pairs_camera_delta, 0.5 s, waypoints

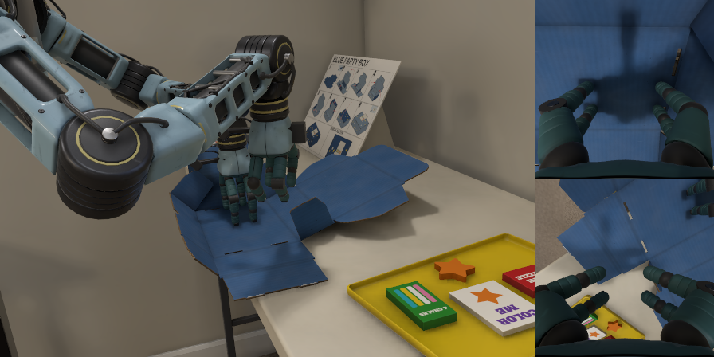R 15 29 821, 9 92 38, 23 -39 89, 41, tips 19 -29 113, 19 29 113, -19 29 113, -19 -28 113. L -59 64 1058, 9 95 30, -26 -27 93, 80, tips 19 48 131, 19 -48 131, -19 -48 131, -19 49 131. Base. Camera 389, -9 -95 -30

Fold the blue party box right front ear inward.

R: position x=-56 y=+50 z=-48 rotation rx=-1.0 ry=+38.8 rz=+16.2 grip=+1 thumb thumb_x=+0 thumb_y=+0 thumb_z=+0 index index_x=+0 index_y=+0 index_z=+0 middle middle_x=+0 middle_y=+0 middle_z=+0 ring ring_x=+0 ring_y=+0 ring_z=+0 | L: position x=+0 y=+8 z=+3 rotation rx=+0.1 ry=-0.1 rz=-0.1 grip=+1 thumb thumb_x=+0 thumb_y=-2 thumb_z=+0 index index_x=+0 index_y=-3 index_z=+1 middle middle_x=+0 middle_y=-1 middle_z=+0 ring ring_x=+0 ring_y=-2 ring_z=+0 | base forward=+0 left=+0 turn_left=+0.0
